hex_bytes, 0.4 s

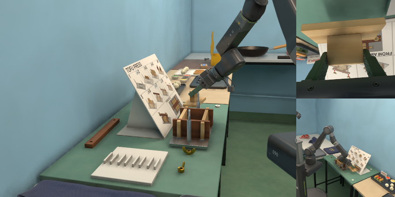R 198 332 1311, -66 66 36, -45 3 -89, 59. Base. Camera 438, -1 26 97, 100 3 0

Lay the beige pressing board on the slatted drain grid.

5B0AFE6CB8F99027AB8CC800800800
